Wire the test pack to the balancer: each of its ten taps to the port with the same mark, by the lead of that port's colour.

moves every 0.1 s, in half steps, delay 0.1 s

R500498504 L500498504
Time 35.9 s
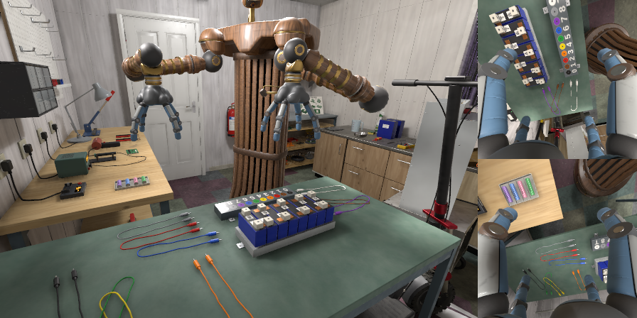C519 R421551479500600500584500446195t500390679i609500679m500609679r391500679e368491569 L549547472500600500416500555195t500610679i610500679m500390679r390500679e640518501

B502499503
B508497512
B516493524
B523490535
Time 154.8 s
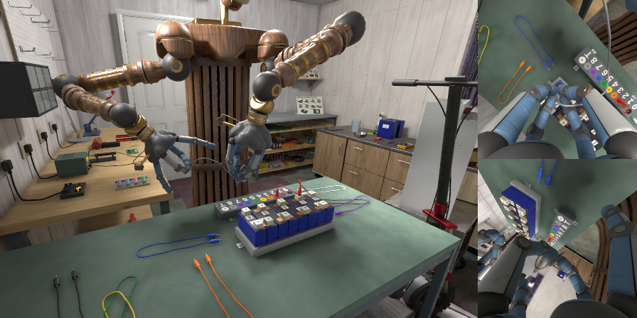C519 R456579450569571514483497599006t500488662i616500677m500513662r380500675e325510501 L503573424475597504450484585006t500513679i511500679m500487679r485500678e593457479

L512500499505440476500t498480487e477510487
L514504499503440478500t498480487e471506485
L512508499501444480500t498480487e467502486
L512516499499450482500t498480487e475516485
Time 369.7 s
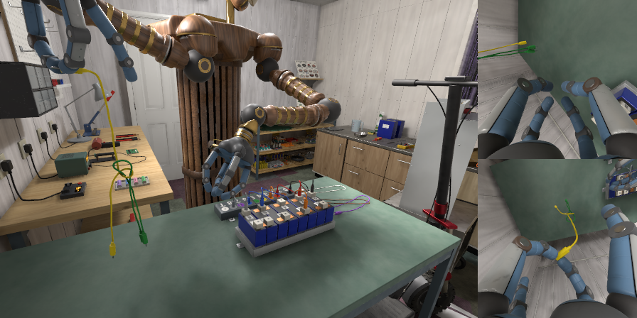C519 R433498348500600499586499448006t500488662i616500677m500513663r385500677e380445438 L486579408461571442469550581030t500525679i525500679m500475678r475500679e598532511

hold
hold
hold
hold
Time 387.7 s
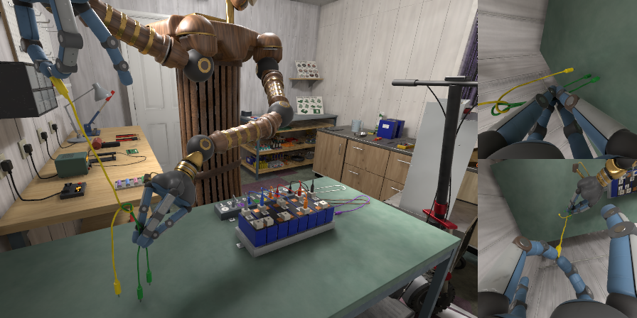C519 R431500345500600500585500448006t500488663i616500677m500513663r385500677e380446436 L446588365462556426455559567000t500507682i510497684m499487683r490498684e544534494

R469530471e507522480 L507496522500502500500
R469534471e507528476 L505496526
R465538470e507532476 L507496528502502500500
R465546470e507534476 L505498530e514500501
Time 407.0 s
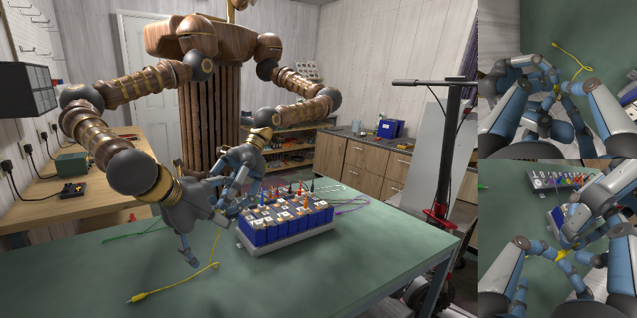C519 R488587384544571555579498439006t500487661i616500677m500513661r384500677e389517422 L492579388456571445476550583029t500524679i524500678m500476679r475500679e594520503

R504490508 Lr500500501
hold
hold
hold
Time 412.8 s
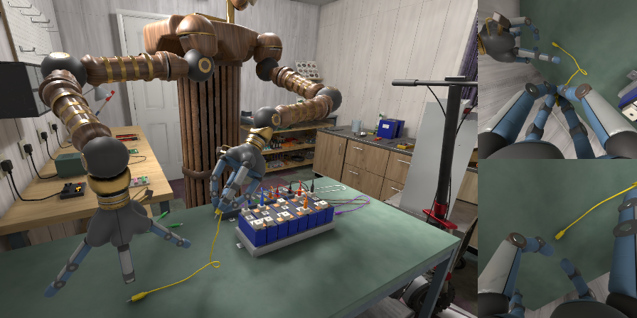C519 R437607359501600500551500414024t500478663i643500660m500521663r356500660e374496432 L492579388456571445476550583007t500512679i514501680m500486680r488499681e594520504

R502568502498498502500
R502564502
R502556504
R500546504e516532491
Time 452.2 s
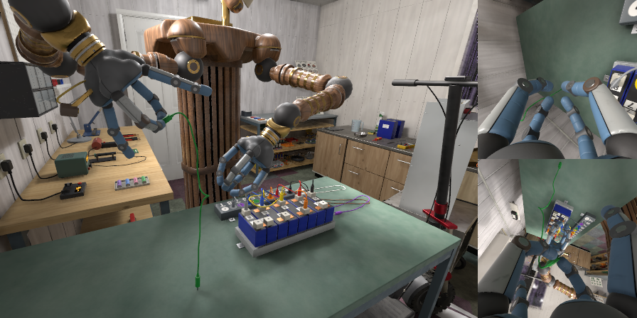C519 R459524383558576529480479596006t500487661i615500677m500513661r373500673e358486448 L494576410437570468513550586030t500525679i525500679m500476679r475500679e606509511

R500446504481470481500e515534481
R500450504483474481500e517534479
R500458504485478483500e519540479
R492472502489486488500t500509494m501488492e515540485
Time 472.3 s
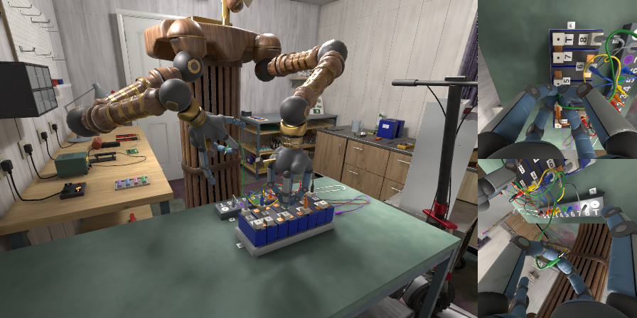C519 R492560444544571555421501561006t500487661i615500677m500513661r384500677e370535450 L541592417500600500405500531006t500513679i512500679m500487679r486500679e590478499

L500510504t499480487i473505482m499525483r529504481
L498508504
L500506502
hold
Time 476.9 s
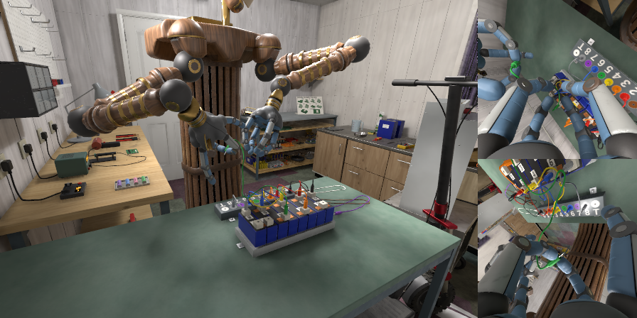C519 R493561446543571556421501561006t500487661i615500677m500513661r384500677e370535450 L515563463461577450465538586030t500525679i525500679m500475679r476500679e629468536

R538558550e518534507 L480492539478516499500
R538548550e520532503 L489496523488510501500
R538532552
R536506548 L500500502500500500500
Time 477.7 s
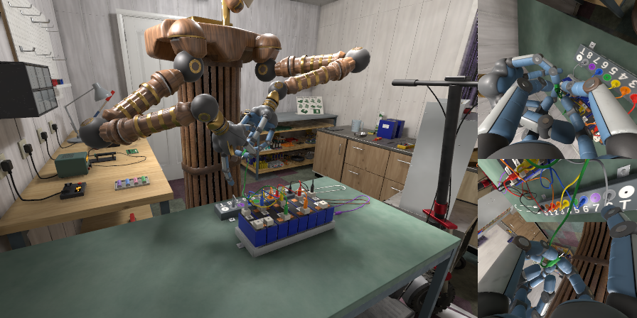C519 R507569465543571556421501561006t500487661i615500677m500513661r384500677e378545449 L511561469456570444475550583030t500525679i525500679m500475679r476500679e634478542

R507488512
Lr499499500
hold
hold
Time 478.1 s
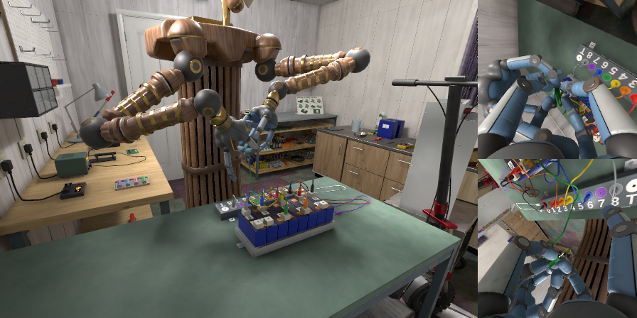C519 R509567467543571556421501561006t500487661i615500677m500513661r384500677e380545447 L511561469456570444475550583030t500525679i525500679m500475679r475500679e634478542

R500498504
Lt500495500i496500500m500505500r505500500
hold
Lt500495500i495500500m500506500r505500500
Lt500495500i495500500m500506500r506500500
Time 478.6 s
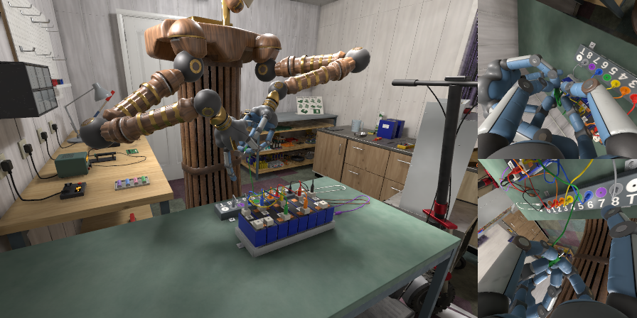C519 R509567467543571556421501561006t500487661i615500677m500513661r384500677e380545447 L511561469456570444475550583024t500521679i523500679m500477679r477500679e634478542

Lt500495500i495500500m500507499r506500500
Lt500495500i495500500m499507499r506500499
Lt500494500i494500500m499508499r507500499
Lt500498500i494500500m499507499r508500499
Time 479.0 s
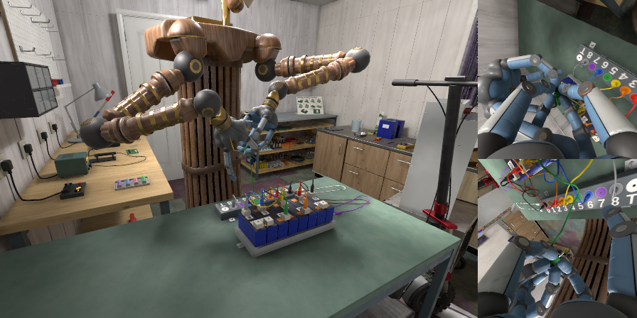C519 R509567467543571556421501561006t500487661i615500677m500513661r384500677e380545447 L511561469456570444475550583014t500516679i518500679m501482680r482500680e634478542

Lt500500499i493500499m499508498
Li498500499m500509498r508500499
Lm500504498r509500498
Lt500494498i490500495m499510495r510500495
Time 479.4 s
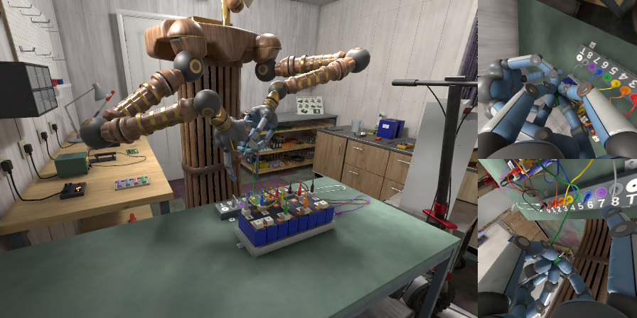C519 R509567467543571556421501561006t500487661i615500677m500513661r384500677e380545447 L511561469456570444475551583011t500516679i516500681m501485681r486500681e635478542

Lt500486493i479500488m499520487r519500487
Lt500480489i469500481m498529480r528500480
Lt500480487i468501479m498531478r530500478
hold
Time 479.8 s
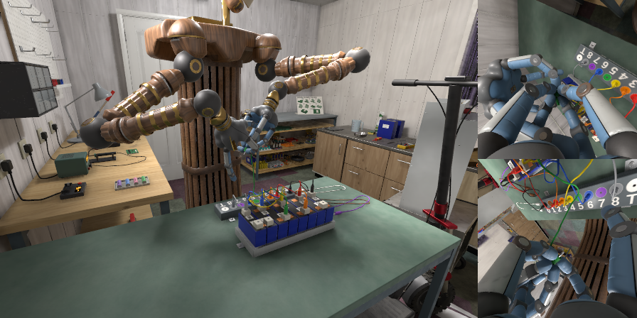C519 R509567467544571556421501561006t500487661i615500677m500513661r384500677e380545447 L511561469456570444475551583007t500513679i515499680m502487680r488501680e635478542

Lt500481488
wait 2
Rt500507495i503500499m500489492r497500499
Rt500501498i512500494m500496496r486500492
Rt500494501i523500487m500505501r476500485
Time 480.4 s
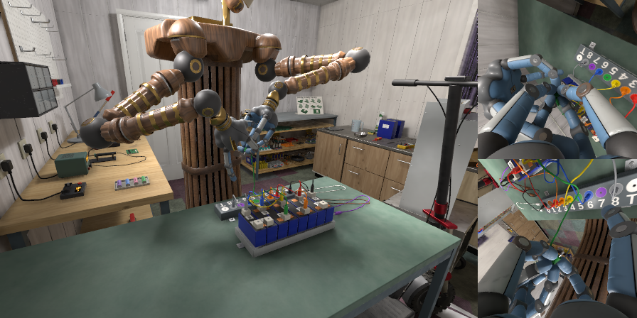C519 R509567467543571556421501561006t500487661i617500676m500513661r383500676e380545447 L511561469456570444475550583006t500513678i515499680m501487680r488501680e635478542

Rt500491502i521500487m500508502r478500486
Rt500491502i516500489m500509502r486500490
Rt500492502i511500492r485500490
Rm500502501r483500488
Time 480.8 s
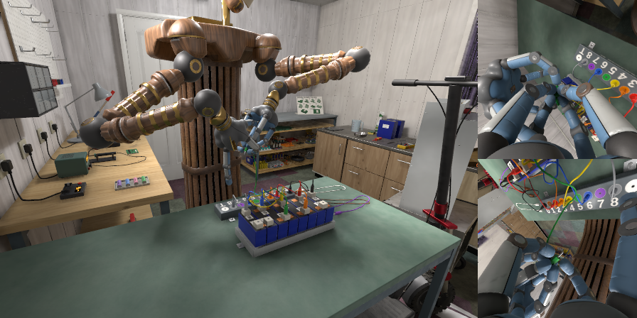C519 R509567467543571556421501561023t500479663i639500663m500521663r371500670e380545447 L511561469457571444475550583006t500513678i514499680m501487680r488501680e634477542

Ri505500496r481500486
R500498502m500499500r478500482 L498502502
R496504498r476500479
R494508494t500501500r475500478
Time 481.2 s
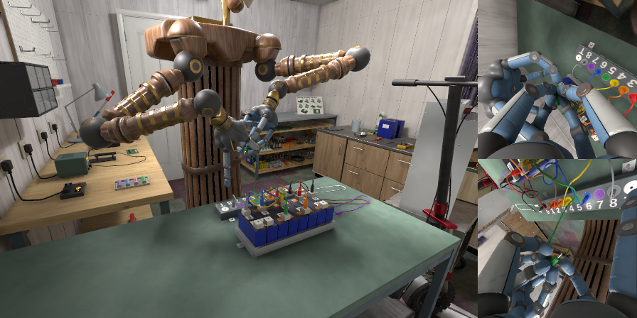C519 R508568466543572555421501561027t500476663i645500659m500522663r367500668e380544447 L511561470457571445475550583006t500513678i514499680m501487680r488501680e634477542

R492508492t500502500r477500478e494500506
R487516487r479499479e491500512
R479528477t500502500r481499480
R468520465r486499483 L500506502496506496500
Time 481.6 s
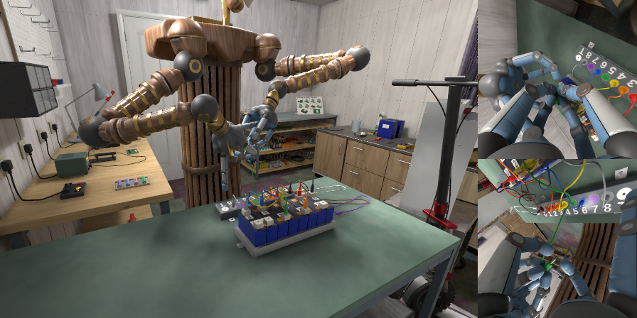C519 R506572463543571555420501561025t500477663i645500659m500522663r348500652e378544449 L511561470457571445475550583006t500513678i514499680m501487680r488501680e634477541

R458496452r501500501 L502510502495516484500t500483490i473501482m499527482r526499482
R453466444r508500509 L504516502495528472500t500487492i477501486m499522486r521499486e460414464
R451442442r509501510e481454483 L506524502494538462500t500486492i476501485m499524485r523499485e438384449
R453438438496500504500r507501507e485440473 L508528502494546456500e427390447
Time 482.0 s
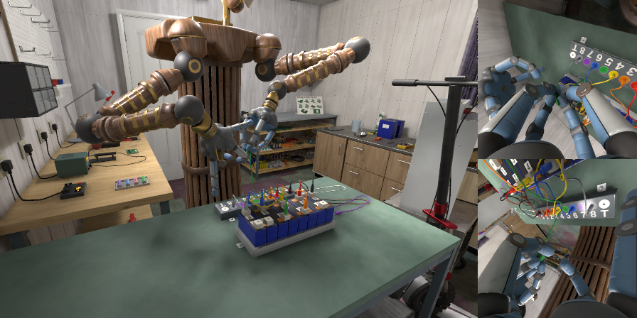C519 R497569451544570556421501561024t500478663i645500659m500522663r348499652e373542452 L512565470460576449497555584007t500513679i515499680m501487680r488501680e630468537

R455450430486500511500r505500504e488432465 L508528502496550454500t500483490i473501483m499526483r526499483e436422453
R456476422475500521500e496424456 L510528504498552456500t500482489i470501481m499529481r528499481e442450461
R458502410463500532500e502416450 L512528503500554460500t500481488i469501479m499530479r529499479e448464462
R462516406458500536500e510414449 L510530502502556462500e438460459
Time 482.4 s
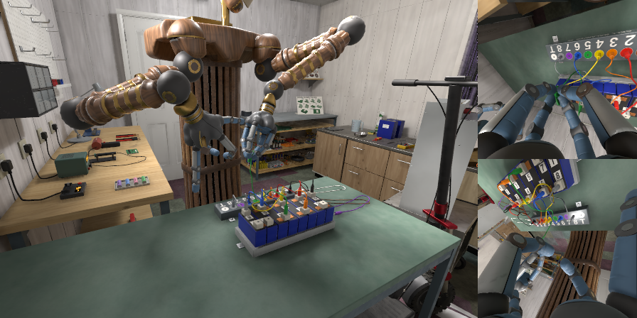C519 R486561433535582545421501561024t500478663i645500659m500522663r355500657e369528446 L514572470469587461546550574006t500513679i514499680m501487680r488501680e617451527

R462524406456500536500e514420455 L508530502502556464500e432460457
R462524412458500534500e516432461 L506528502502556466500e434468459
R464520422461500530500e516444467 L504528502504556468500e432472459
R473516437467500526500 L506528502507556470500e450498464
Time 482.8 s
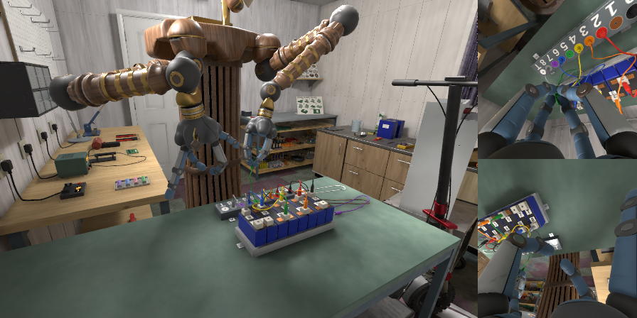C519 R478567411512598517421500561024t500478663i645500659m500522663r355500657e372510437 L516579470479594474583531546006t500513679i514499680m501487680r488501680e605444518

R482512459475500519500 L508526502509556474500e475524469
R491508474483500513500 L508526504511556475500e497552472
R495504488 L506526502511558477500e511578473
R498500498496500502500 L506530502513560479500e513592473
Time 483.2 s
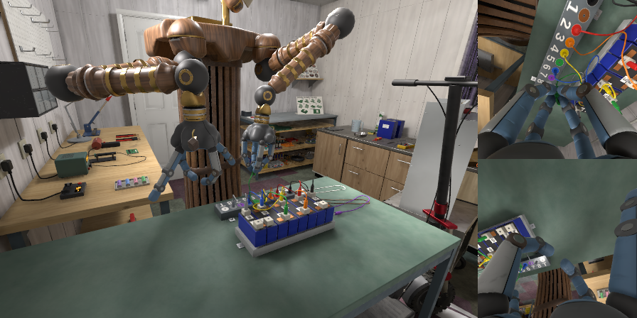C519 R474570401500600501421499561024t500478663i645500659m500522663r354500657e374503433 L518585470490599488599511507006t500513679i514499680m501487680r488501680e599448512

L506536502513556481500e499576472
L504546504511544485500e479556469
L504554504506526492500e479544475
L502554502e487540483
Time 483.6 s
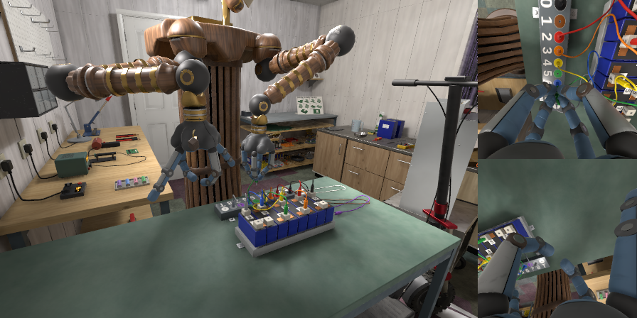C519 R474570401500600500421500561024t500478663i645500659m500522663r354500657e374503433 L520595470500600500596500471006t500513679i514499680m501487680r488501680e598464506

L502534504t500483490i473501483m499527483r526499483e492522490
Lt500486492i477501486m499522486r522499486e496510496
hold
R500498504
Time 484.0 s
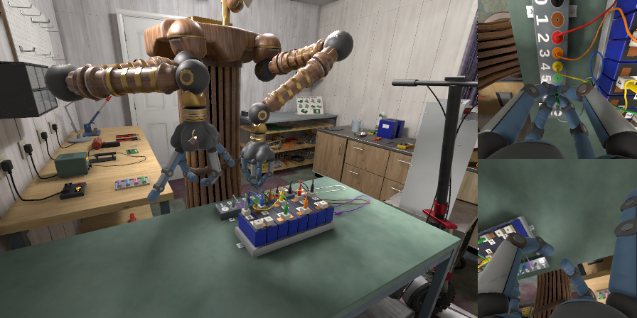C519 R474570401500600500421500561024t500478663i645500659m500522663r354500657e374503433 L520601470500600500595500469007t500513679i515499680m501487680r488501680e597469504

L500502502
L500514502
L500526502
L500532502
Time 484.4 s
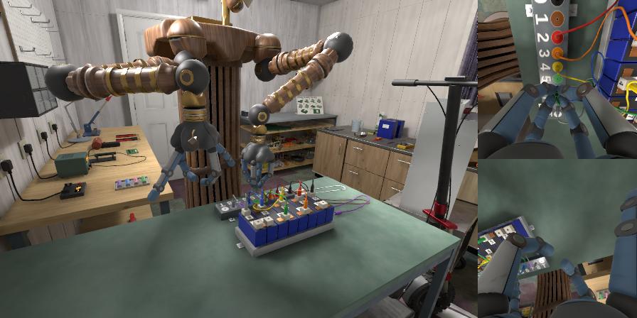C519 R474570401500600500421500561024t500478663i645500659m500522663r354500657e374503433 L520603470500600500595500469007t500513679i515499680m501487680r488501680e597470503

L500530502e494522492
L500526502e492518492
L500522502e494518494
L500516504e496516496
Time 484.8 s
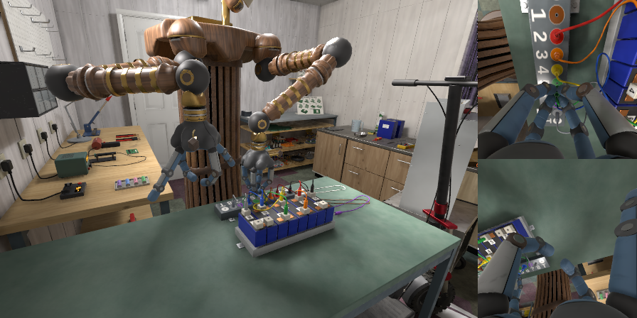C519 R474570401500600500421500561024t500478663i645500659m500522663r354500657e374503433 L520610470500600500595500469007t500513679i515499680m501487680r488501680e596475502

L500510504e500512498
L500508502e500510498
L500508502e500510498
L500506502i476501485m499524485r523499485e498510498
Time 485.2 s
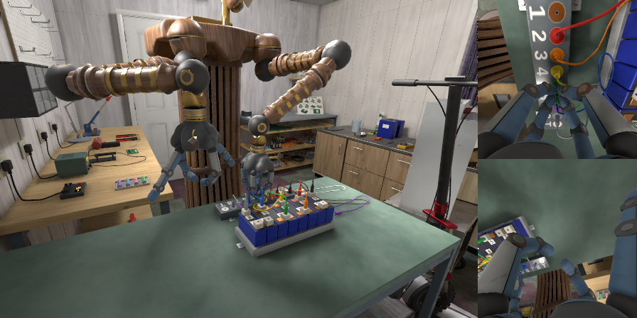C519 R474570401500600500421500561024t500478663i645500659m500522663r354500657e374503433 L520612470500600500595500469007t500513679i515499680m501487680r488501680e595477502

Lt500483490i473501483m499526483r526499483e498506498
Lt500482489i471501481m499529481r528499481
Lt500481488i469501479m499530479r529499479
Lt500482489i471501481m499529481r528499481
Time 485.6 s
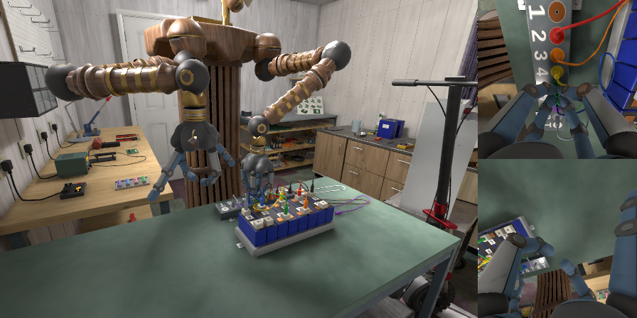C519 R474570401500600500421500561024t500478663i645500659m500522663r354500657e374503433 L520613470500600500595500469006t500513679i514499680m501487680r488501680e595478501

L500506502t500481488i469501479m499530479r529499479
L500512500
L500518500
L502522502
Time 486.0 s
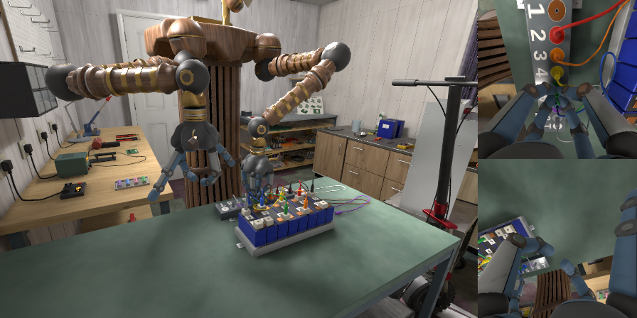C519 R474570401500600500421500561024t500478663i645500659m500522663r354500657e374503433 L520614470500600500595500469006t500513678i514499680m501487680r488501679e595479501

L502526502e496520496
L500526502e496518496
L500528502e496522496
Le496520496
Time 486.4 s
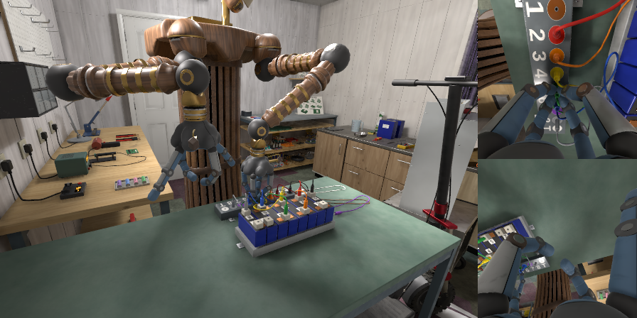C519 R474569401500600500421500561024t500478663i645500659m500522663r354500657e374503433 L520616470500600500595500469006t500513678i514499679m501488679r489501679e595480501

hold
hold
L502516504
L502506504
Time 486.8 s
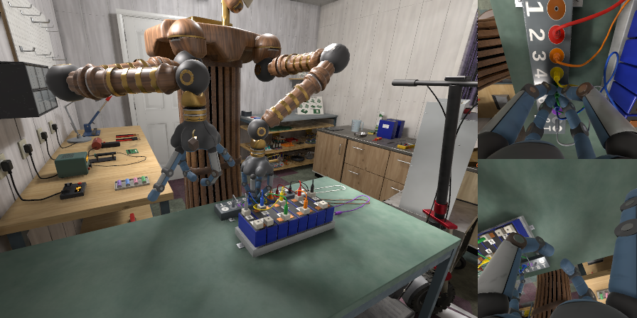C519 R474570401500600500421500561024t500478663i645500659m500522663r354500657e375503433 L520616470500600500595500469006t500513678i514499679m502488679r489501679e594480501

L502502502
L500500502
L500498502
L500496502
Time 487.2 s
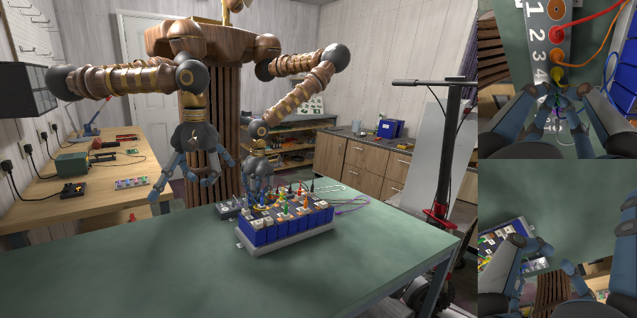C519 R474570401500600500421500561024t500478663i645500659m500522663r354500657e374503433 L520616470500600500595500469006t500513679i514499680m502488679r489501679e595480501

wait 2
L500500502t500483490i473501482m498526483r525499483
L500502502t500494494i487501490m498511491r510499491
L500504502t500507499i504501497m498494498r493499498
L500500502t500511500i510501499m499488500r487499500
L502482502t500512502i511501501m499486501r486499501e502486502
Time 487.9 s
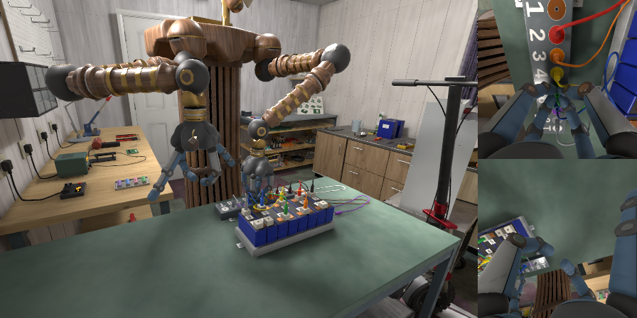C519 R474570401500600500421500561024t500478663i645500659m500522663r354500657e374503433 L520616470500600500595500469009t500515677i515499678m501487678r487501678e595480501

L502464502t500510502i510501502r487499502e502472504
L500458504t500506501i504500501m500496501r491499501e504472506
L500456504t500502500i500500501r497500501e508474508
L500440504t500498500i499500500m500501500r502500500e511462512
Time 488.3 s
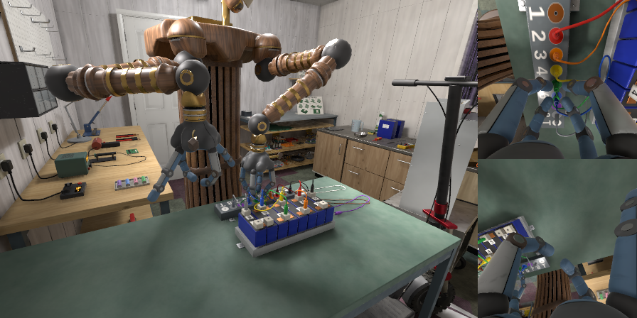C519 R474570401500600500421500561024t500478663i645500659m500522663r354500657e374503433 L520610470500600500595500469034t500528679i526500679m500474679r473500679e596475502

L502424504500498500500t500497500e509444516
L504414506t500497500e513440521
L514410509e521440529
L545422522r501500500e542444546
